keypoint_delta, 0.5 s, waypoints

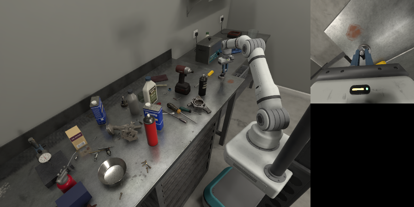R 516 767 1286, 7 100 -3, -96 6 -27, 15. Base. Camera 853, -6 64 77, 100 10 0

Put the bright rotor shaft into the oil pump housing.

R451391371514495487548495481
